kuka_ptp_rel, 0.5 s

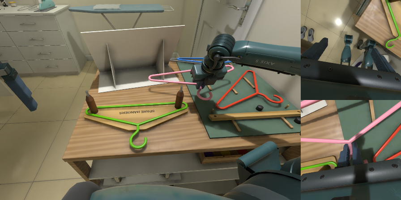R joints 101 81 -102 115 -109 78 56, 446 -418 76, 32 -18 -93, -34 -94 7, 9. L joints 122 44 -95 111 118 -98 68, 380 165 238, 0 0 -100, 0 -100 0, 110. Torso joints 258. Base. Head -24 43. Camera 105 -34 431, 67 -30 -68, -41 -91 0

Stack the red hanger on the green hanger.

R: PTP_REL {A1 -1.76, A2 -0.84, A3 -0.77, A4 -1.16, A5 -0.28, A6 -1.45, A7 0.17}
R: GRIP(0.0)
L: PTP_REL {A1 -0.04, A2 -0.06, A3 -0.02, A4 -0.10, A5 -0.02, A6 0.00, A7 -0.05}
